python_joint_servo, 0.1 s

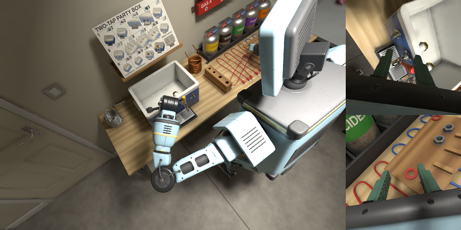R joints 48 54 -52 78 1 -54 -90, 588 -564 74, 66 -56 -51, -67 -74 -5, 53. L joints 42 81 -14 132 69 -90 -82, 405 410 307, 48 10 -87, 74 -58 34, 41. Torso joints 495. Base. Camera -64 502 1079, 46 -14 -87, -55 -82 -16
right.servo_j([0.846, 0.946, -0.907, 1.360, 0.013, -0.949, -1.572])
right.gripper.move(0.053)
left.servo_j([0.734, 1.408, -0.245, 2.305, 1.209, -1.572, -1.428])
left.gripper.move(0.041)
torso.move(0.495)
base.move(0.000, 0.000, 0.000)

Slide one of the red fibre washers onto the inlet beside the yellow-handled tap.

right.servo_j([0.860, 0.930, -0.924, 1.314, -0.010, -0.935, -1.604])
left.servo_j([0.732, 1.410, -0.245, 2.305, 1.210, -1.570, -1.428])
